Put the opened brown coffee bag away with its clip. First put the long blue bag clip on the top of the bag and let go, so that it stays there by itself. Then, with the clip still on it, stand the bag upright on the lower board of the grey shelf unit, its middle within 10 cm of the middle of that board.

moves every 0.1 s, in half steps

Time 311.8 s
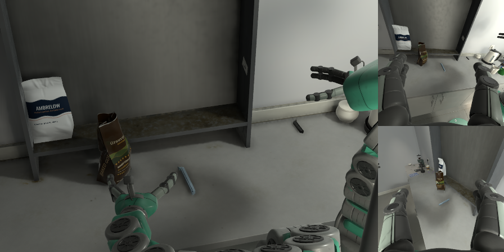C535 R585709597405515526527501596126t500425646i512574647m488574647e645664527 L466717503504517598599488498126t500575645i512426647m488426647e511683399

Lt500499500i500501500m500501500
R486512507507494495500t500506500i500494500m500494500 L494504508498500496500t500494500i500506500m500506500
R467530514515484489500t500512500i500489500m500489500 L483512517496502489500t500488500i500512500m500512500
R452544520520476483500t500511500i500489500m500489500e503500571 L472518524496504483500t500488500i500512500m500512500
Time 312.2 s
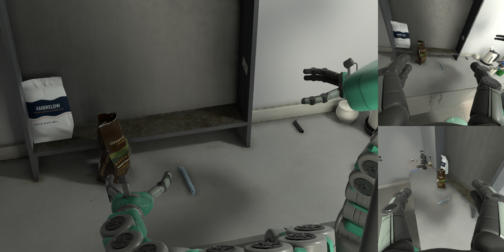C535 R580714599404518519518493598115t500434646i512565647m488565647e648665532 L464718505507518598598482497114t500566646i512435647m488435647e508682400

R444552523525474477500t500509499i500490499m500490499e487496581 L467522530496504481500t500490500i500511500m500511500
R440554525529472475500t500507500i500489500m500489500e484498581 L463524537494502476500t500493500i500511500m500511500
R438552524529470475500t500506500i500489500m500489500 L458528540492502475500t500495500i500511500m500511500
R441552523529470475500t500506500i500488500m500488500 L455530541492504475500t500495500i500511500m500511500
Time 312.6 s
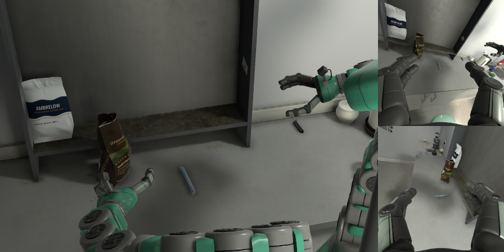C535 R567726604406534503492471595093t500442646i512553647m488553647e644665550 L455724513513522597593465495092t500557646i512448647m488448647e492681408

R442550525529470475500t500506500i500489500m500489500 L455530543492504472500t500494500i500511500m500511500
R442548522529470475500t500507500i500489500m500489500 L455530543490504471500t500493500i500511500m500511500
R444548520529470475500t500508500i500488500m500488500 L454530542492502472500t500492500i500512500m500512500
R445548522531470476500t500509500i500488500m500488500e425492552 L455532543493502471500t500491500i500512500m500512500
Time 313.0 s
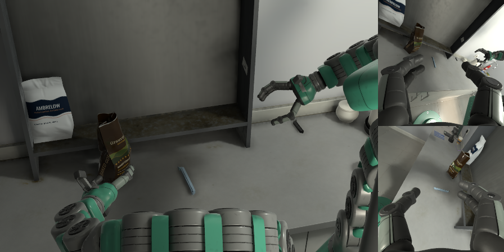C535 R555737609415552490463455582071t500451646i512539647m488539647e633664566 L446731523522524595583445495071t500549646i512461647m488461647e474681421

R445546522531470476500t500509500i500488500m500488500 L454530542492504472500t500491500i500512500m500512500
R444546520529470475500t500509500i500488500m500488500 L455532543490504471500t500491500i500512500m500512500
R444548520529470475500t500509500i500488500m500488500 L457530545493504471500t500491500i500513500m500513500
R442550522531470476500t500511500i500494500m500494500 L455532543493502471500t500489500i500506500m500506500
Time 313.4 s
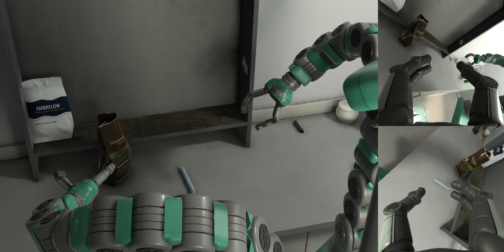C535 R542749613430569484437449558047t500461646i512525647m488525647e614663576 L436737533531524592568427496046t500538646i512475647m488475647e458685435

R442550522531470476500t500512500i500494500m500494500 L457530545492502472500t500488500i500506500m500506500
R441552521531470476500t500512500 L458530546492504472500t500487500
R437556522531472476500t500504499i500496499m500496499 L460530547492504472500t500496499i500504499m500504499
R435562524529472475500t500515495i500487496m500487496 L460532547492504472500t500485495i500512496m500512496
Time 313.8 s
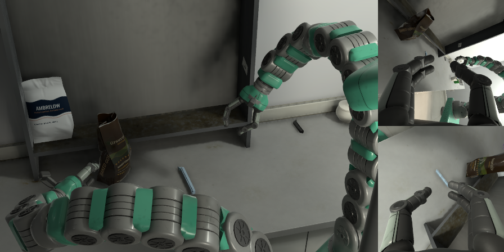C535 R529761618448584487417453529031t500473645i512521646m488521646e592665581 L427744543540523589551414499030t500527646i512480647m488480647e444693449

R432566524528470476500t500505500i500499500m500499500 L461532549492502472500t500495500i500500499m500500499
R430570524529470478500t500509498i500495499m500495499e384538501 L462532549494502474500t500490497i500505498m500505498
R430574527529472478500t500498502i500506502m500506502 L466528550494504474500t500502502i500494502m500494502
R430574527528474479500 L468528547494502474500
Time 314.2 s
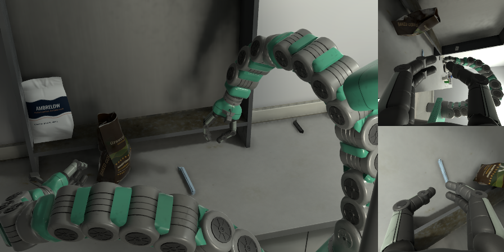C535 R514777624466594496406466499020t500480644i512518646m488518646e566673582 L419751554547519586532405503020t500519644i512482646m488482646e433704463

R430576527524476481500 L471526544494502476500
R434576525523478482500 L476524540496502481500
R440574525521482484500 L478522539496502483500
R447564523517484489500 L480520536496502483500
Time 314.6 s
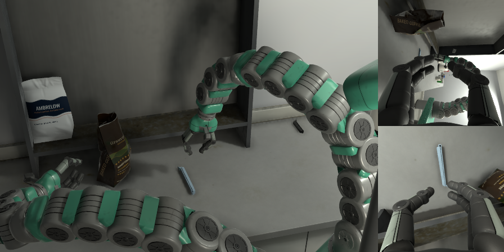C535 R499793629479598506404481479026t500478645i512521647m488521647e545687583 L413756562551515584518402507025t500522646i512479647m488479647e425715473

R456560521513486490500 L486518532496502483500
R463550519514490493500 L488516529497502485500
R470542517511492493500 L489512525498500487500
R481530513507494495500 L490510518498500493500
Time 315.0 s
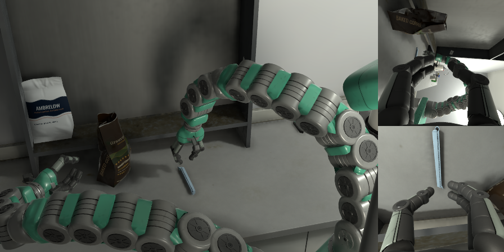C535 R491804633485598512406489469026t500478645i512521647m488521647e534698584 L411759568554512583508401510025t500522646i512479647m488479647e421723480

R492512506 L495506509500500497500
hold
hold
hold
hold
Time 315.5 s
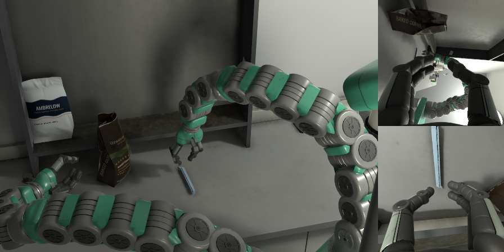C535 R491805633484598513406489469026t500478645i512521647m488521647e533699584 L411759569554512583507401509025t500522646i512479647m488479647e421725481

R498516506495502493500
R494532510489502485500
R495540512484500484500
R497542513486500486500
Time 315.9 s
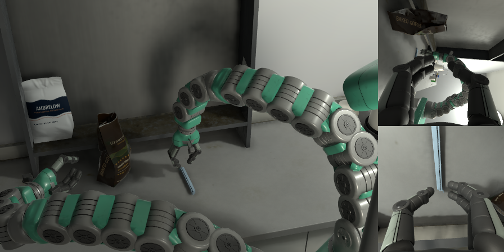C535 R490810635493600506405495470026t500478645i512521647m488521647e531706591 L411759569554512583507401509025t500522646i512479647m488479647e421725480

R499544510489502488500
R498542506491502492500
R496534505495500496500
R500526503
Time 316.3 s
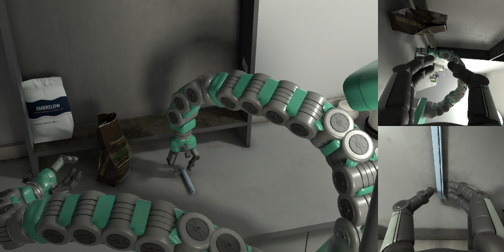C535 R489819636500600500404500470026t500478645i512521647m488521647e529716600 L411759569554512583507401509025t500522646i512479647m488479647e421725481

R503514500
hold
R500500500
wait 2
R500504500
R500508500
R500500500
hold
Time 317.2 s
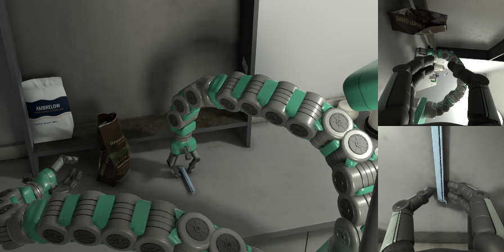C535 R489821636500600500405500470026t500478645i512521647m488521647e529717600 L411759569554512583507401509025t500522646i512479647m488479647e421725481

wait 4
Rt500501500i500498500m500498500
Rt500505500i500495500m500495500
hold
Rt500505500i500495500m500495500
Rt500505500i500495500m500495500
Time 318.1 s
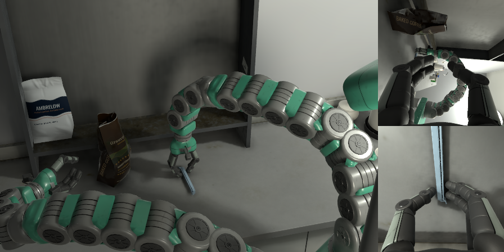C535 R489821636500600500405500470016t500483645i512516647m488516647e529717600 L411759569554512583507401509025t500522646i512479647m488479647e421725481

Rt500505500i500495500m500495500
Rt500505500i500495500m500495500
Rt500505500i500494500m500494500
Rt500502499i500498499m500498499
Rt500505498i500496498m500495498
Rt500509495i500493496m500493496
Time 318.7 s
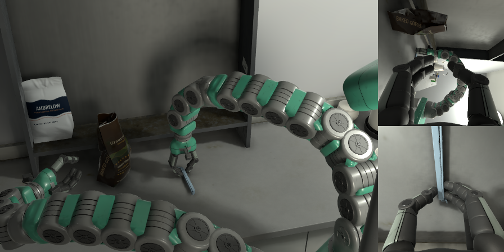C535 R489821636500600500405500470009t500486646i512512647m488512647e529717600 L411759569554512583507401509025t500522646i512479647m488479647e421725481

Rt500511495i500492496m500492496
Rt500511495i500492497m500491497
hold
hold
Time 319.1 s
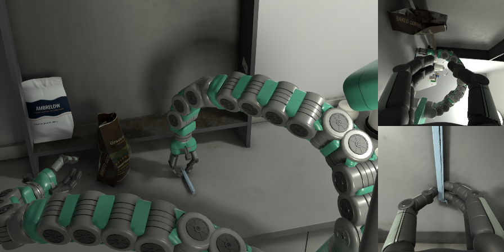C535 R489821636500600500405500470007t500488645i512512646m488512647e529717600 L411759569554512583507401509025t500522646i512479647m488479647e421725481

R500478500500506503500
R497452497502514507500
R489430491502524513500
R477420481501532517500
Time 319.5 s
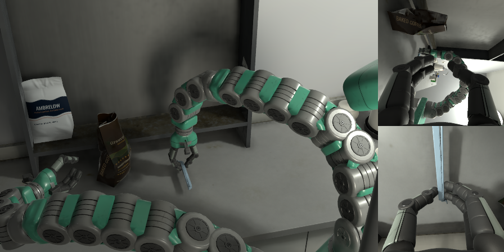C535 R488811636494600502402495481007t500488645i512512646m488512647e531709596 L411759569554512583507401509025t500522646i512479647m488479647e421725481

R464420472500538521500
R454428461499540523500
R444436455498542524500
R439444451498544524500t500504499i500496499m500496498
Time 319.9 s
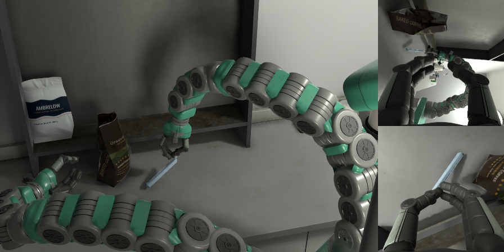C535 R478795628478597506403477511000t500496642i512506644m488505645e532696585 L411759569554512583507401509025t500522646i512479647m488479647e421725481

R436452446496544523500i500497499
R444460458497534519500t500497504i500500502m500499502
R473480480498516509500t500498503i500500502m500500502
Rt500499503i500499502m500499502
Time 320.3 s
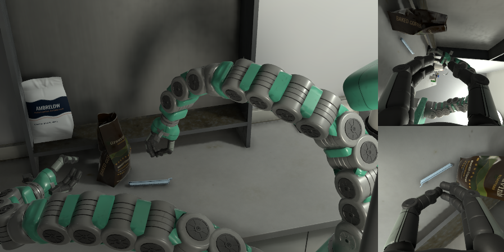C535 R467787619468594511412466534000t500494644i512506646m488505646e531692574 L411759569554512583507401509025t500522646i512479647m488479647e421725481

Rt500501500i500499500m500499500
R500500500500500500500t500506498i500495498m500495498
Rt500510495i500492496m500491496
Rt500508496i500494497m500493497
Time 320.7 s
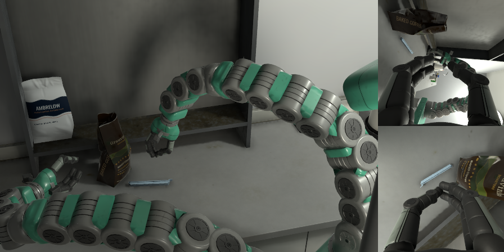C535 R467787619468594510412466534000t500496644i512504646m488504646e531692574 L411759569554512583507401509025t500522646i512479647m488479647e421725481

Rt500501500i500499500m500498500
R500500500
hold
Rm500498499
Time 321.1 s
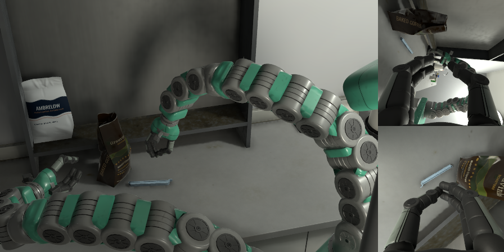C535 R467787619468594510412466534000t500495645i512505646m488504647e531692574 L411759569554512583507401509025t500522646i512479647m488479647e421725481

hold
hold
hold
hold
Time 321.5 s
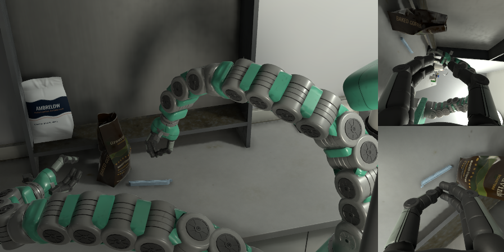C535 R467787619468594510412466534000t500495645i512505646m488504647e531692574 L411759569554512583507401509025t500522646i512479647m488479647e421725481

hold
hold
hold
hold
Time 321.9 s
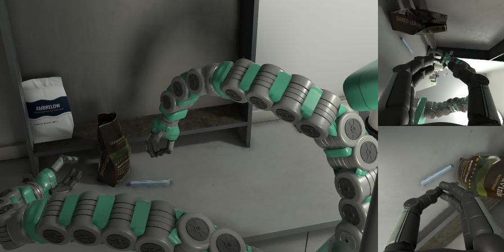C535 R467787619468594510412466534000t500495645i512505646m488504647e531692574 L411759569554512583507401509025t500522646i512479647m488479647e421725481

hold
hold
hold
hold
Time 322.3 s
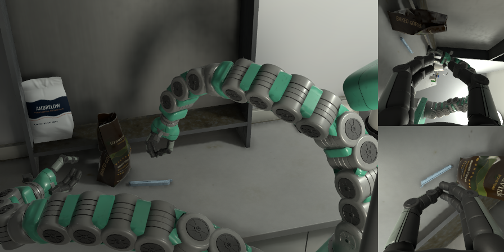C535 R467787619468594510412466534000t500495645i512505646m488504647e531692574 L411759569554512583507401509025t500522646i512479647m488479647e421725481

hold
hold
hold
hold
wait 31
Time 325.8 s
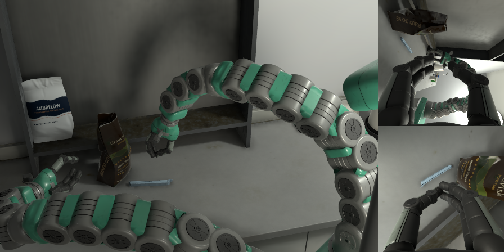C535 R467787619468594510412466534000t500495645i512505646m488504647e531692574 L411759569554512583507401509025t500522646i512479647m488479647e421725481

R502514501496518499500
R503526503491536495500t500498500i500502500m500502500
R502532504490542494500t500490500i500509500m500509500
R500530503490544497500t500484500i500515500m500515500
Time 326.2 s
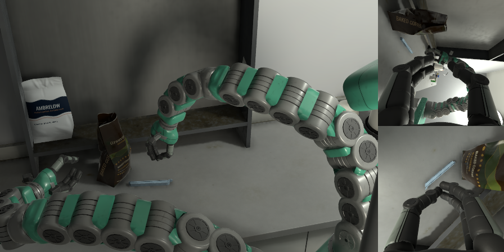C535 R468792620473596512421471554000t500493645i512507646m488506647e528696574 L411759569554512583507401509025t500522646i512479647m488479647e421725481

R502528504490544497500t500485500i500514500m500515500
R502528504490542494500
R503530505488542495500
R502530504490542497500
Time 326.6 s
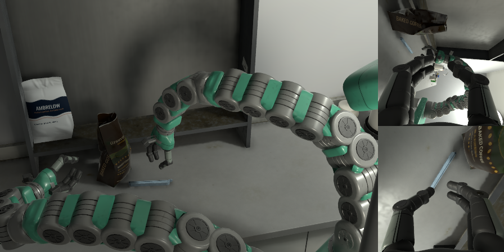C535 R468798621481597511442479579025t500478645i512520646m488520647e525701577 L411759569554512583507401509025t500522646i512479647m488479647e421725481

R503530503490542497500
R505530504488544495500
R503530505490544494500
R500530506491542495500
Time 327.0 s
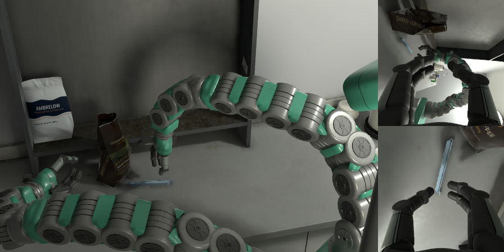C535 R469805622488599509471488595026t500478645i512520646m488521647e523707582 L411759569554512583507401509025t500522646i512479647m488479647e421725481

R502532504490542497500
R503530503490540497500
R502518501494524498500
hold
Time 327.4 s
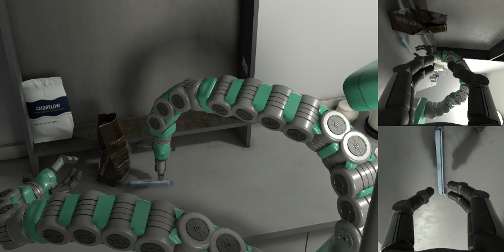C535 R470811622493600505497495600026t500478645i512520646m488521647e521712587 L411759569554512583507401509025t500522646i512479647m488479647e421725481

hold
R496516502495500493500
R495532503492500488500
R497536503492500491500
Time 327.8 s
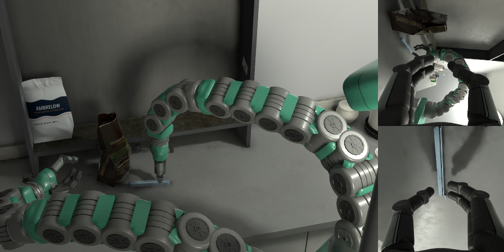C535 R469814622497600502497498600026t500478645i512520646m488521647e520717591 L411759569554512583507401509025t500522646i512479647m488479647e421725481

R497536503497502495500
R499526502
R501520498498500499500 L500500500
R501512498
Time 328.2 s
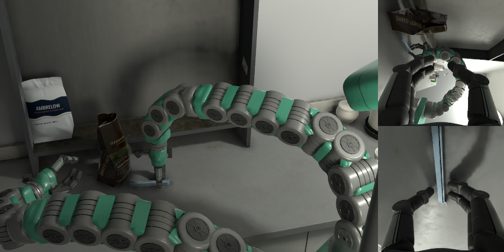C535 R469820623500600500498500600026t500478645i512520646m488521647e518722595 L411759569554512583507401509025t500522646i512479647m488479647e421725481

hold
hold
hold
Rt500504500i500496500m500495500
hold
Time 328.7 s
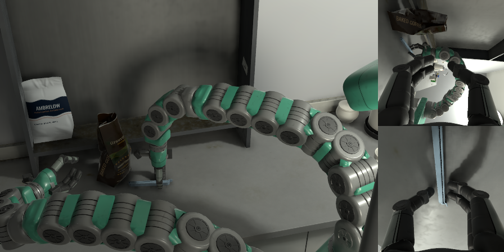C535 R469821623500600500498500600022t500480645i512519646m488519647e518723595 L411759569554512583507401509025t500522646i512479647m488479647e421725481

Rt500504500i500496500m500495500
Rt500504500i500496500m500495500
Rt500504500i500496500m500495500
Rt500504500i500496500m500495500
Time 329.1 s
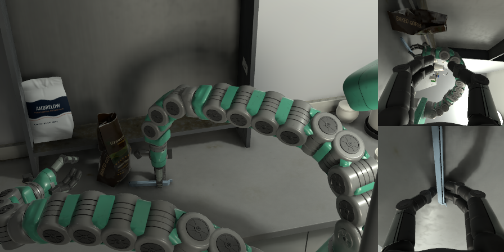C535 R469821623500600500498500600012t500484645i512514646m488513647e518723595 L411759569554512583507401509025t500522646i512479647m488479647e421725481

Rt500504500i500496500m500495500
Rt500502500i500496500m500494499
Rt500499500i500498500m500500499
Rt500504498i500498499m500497498
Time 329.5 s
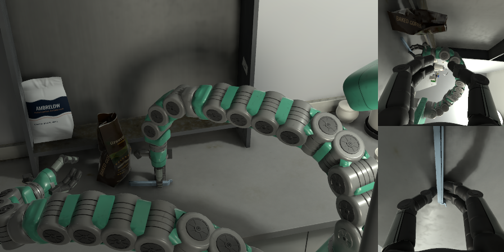C535 R469821623500600500498500600010t500484646i512512647m488511647e518723595 L411759569554512583507401509025t500522646i512479647m488479647e421725481

Rt500509497i500496498m500494498
Rt500512495i500493497m500492497
Rm500492497
Rt500510496i500492497m500491497
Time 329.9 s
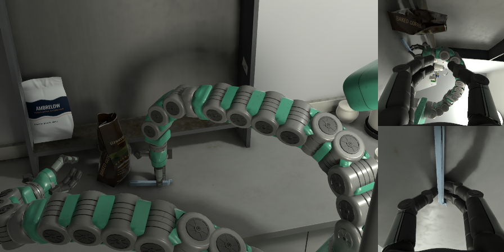C535 R469821623500600500498500600007t500487645i512512646m488511647e518723595 L411759569554512583507401509025t500522646i512479647m488479647e421725481

hold
hold
R500476500502498504500
R498450499504494508500
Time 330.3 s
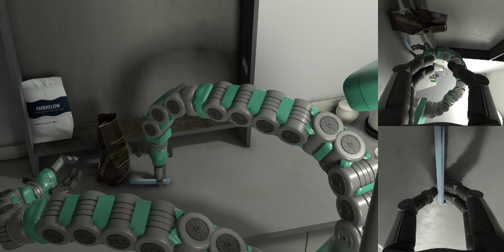C535 R469817623498600501496499600007t500487645i512512646m488511647e519721594 L411759569554512583507401509025t500522646i512479647m488479647e421725481

R494426492505490512500
R486410486509486518500
R475408474512482523500
R466410463515480526500
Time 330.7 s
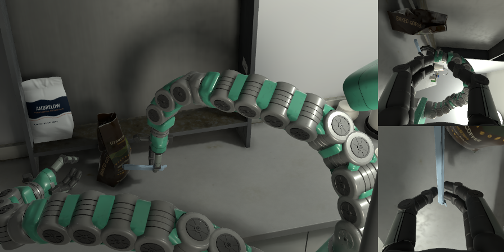C535 R464798618482598507486490598007t500487645i512512646m488511647e523705582 L411759569554512583507401509025t500522646i512479647m488479647e421725481

R458416454515478526500 L506500502
R451420446516476524500e514452415 L512498505
R450424445517476520500 L515498507
R447422448517476517500 L514498509
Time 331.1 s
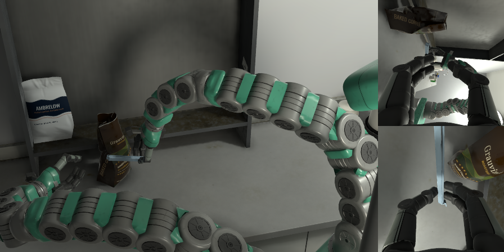C535 R453780607464592514471474592007t500487645i512512646m488511647e526693564 L413759570554512583507401509025t500522646i512479647m488479647e422723481

R450430450514478512500 L515498507
R455436454511480509500 L515498507
R461444462509482505500 L515498507
R469454469507486504500 L513498506
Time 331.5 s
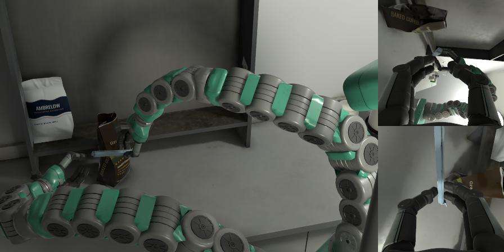C535 R444767597457589516460465585007t500487645i512512646m488511647e526688555 L416759572554512583507401510025t500522646i512479647m488479647e424721482

R481474482505492504500 L509498502
R494492495502496501500
hold
R500500500
hold
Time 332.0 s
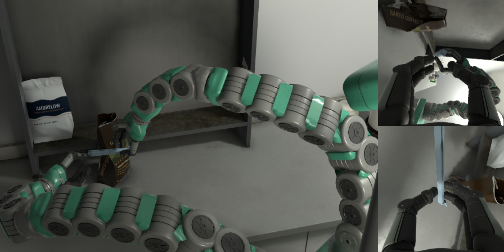C535 R442764596456588516458464583007t500487645i512512646m488511647e526687554 L417759572554512583507401510025t500522646i512479647m488479647e424720482

L505498512497502500500
L512498526496504502500
L517500533
L517502530499502502500
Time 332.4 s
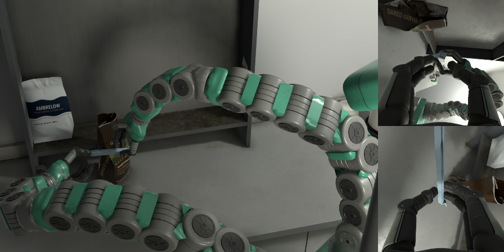C535 R443764596456588516458464583007t500487645i512512646m488511647e526687554 L419758577556514582508401511025t500522646i512479647m488479647e425720486

L515502526
L512502520
L508502512
hold
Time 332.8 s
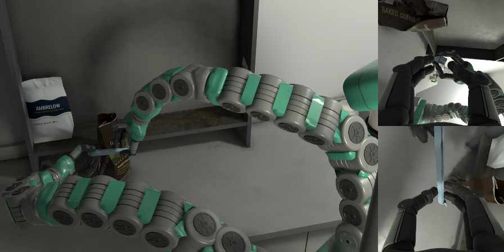C535 R442764596456588516458464583007t500487645i512512646m488511647e526687554 L422759581556514581509401511025t500522646i512479647m488479647e427720490

hold
hold
Lt500495500i500505500m500505500
hold
Lt500495500i500505500m500505500
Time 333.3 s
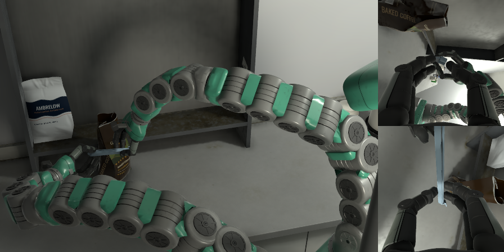C535 R442764596456588516458464583007t500487645i512512646m488511647e526687554 L422759581556514582509401512018t500518646i512483647m488483647e427720490

Lt500495500i500505500m500505500
Lt500495500i500505500m500505500
Lt500495500i500505500m500505500
Lt500495500i500505500m500505500
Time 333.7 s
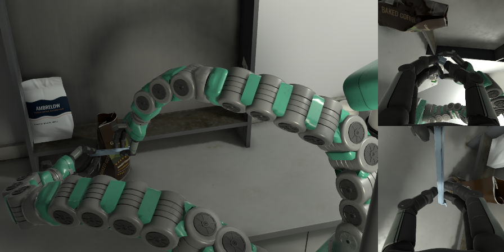C535 R442764596456588516458464583007t500487645i512512646m488511647e526687554 L422759581556514582509401512009t500513646i512487647m488488647e427720490

Lt500500499i500501500m500505500
Lt500501499m500505500
Lm500506500
Lt500495499i500505499m500502499
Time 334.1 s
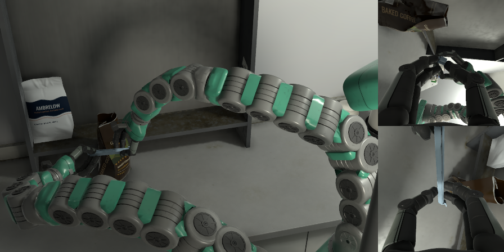C535 R442764596456588516458464583007t500487645i512512646m488511647e526687554 L422759581556514582509401512007t500514645i512487647m488494647e427720490

Lt500488496i500509497m500505497
Lt500483493i500514495m500509495
Lt500483492i500515493m500509495
Li500517493
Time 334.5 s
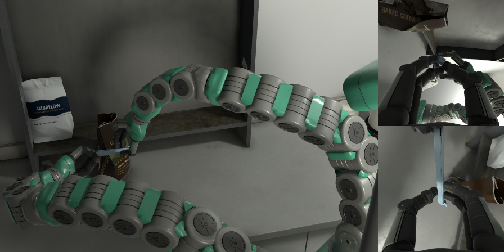C535 R442764596456588516458464583007t500487645i512512646m488511647e526687554 L422759581556514582509401512000t500509645i512487648m488500643e427720490

Li500518492
Lt500486493
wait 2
Rt500505498i500496498m500495498
Rt500501500i500499500m500499500
Rt500499500i500501500m500501500
Rt500499500i500502500m500502500
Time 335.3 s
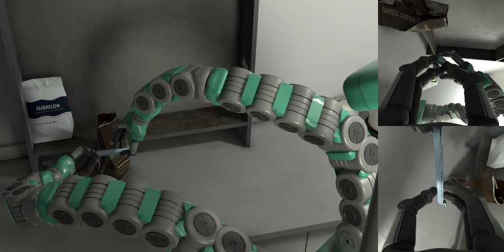C535 R442764596456588516458464583010t500485646i512512646m488511647e526687554 L422759581556515582509401512000t500509645i512487647m488501643e427720490

Rt500498500i500503500m500503500
Rt500498500i500503500m500503500
Rt500493500i500507500m500509500
hold
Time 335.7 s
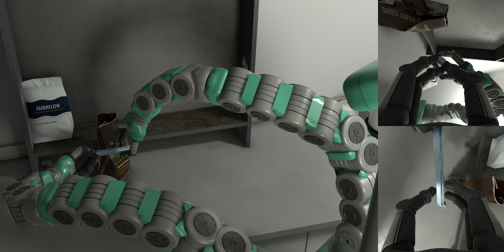C535 R442764596456588516458464583017t500482646i512516646m488515647e526687554 L422759581556514582509401512000t500509644i512487647m488501643e427720490

Rt500496500i500505500m500506500
hold
hold
hold
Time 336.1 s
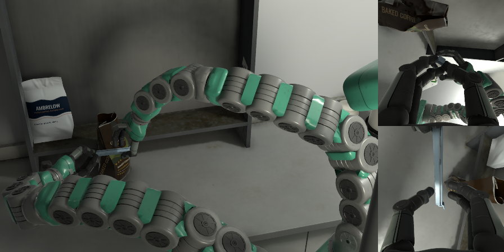C535 R442764596456588516458464583026t500478646i512521646m488521647e526687554 L422759581556514582509401512000t500509644i512487647m488501643e427720490

R503500500499514504500
R506500502498528506500
R509502502496532507500 Lt500487494i500519491
R509502502496532507500
